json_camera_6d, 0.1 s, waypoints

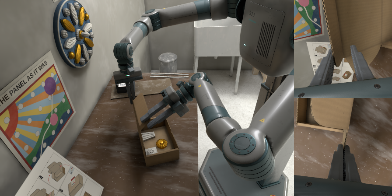R -72 15 1039, 12 85 51, -97 21 -11, 2. L -1 97 833, -79 59 20, 58 57 58, 36. Base. Camera 820, -10 -79 -61
{"right": {"position": [-0.072, 0.015, 1.039], "rotation": [0.204, 0.482, -0.852, -0.971, 0.208, -0.115], "gripper": 0.002}, "left": {"position": [-0.001, 0.097, 0.833], "rotation": [-0.226, -0.573, 0.788, 0.576, 0.573, 0.582], "gripper": 0.036}, "base": [0.000, 0.000, 0.000]}

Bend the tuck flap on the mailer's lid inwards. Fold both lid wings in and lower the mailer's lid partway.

{"right": {"position": [-0.073, 0.015, 1.039], "rotation": [0.198, 0.478, -0.856, -0.972, 0.206, -0.110], "gripper": 0.000}, "left": {"position": [-0.002, 0.107, 0.803], "rotation": [-0.224, -0.571, 0.790, 0.813, 0.337, 0.474], "gripper": 0.036}, "base": [0.000, 0.000, 0.001]}
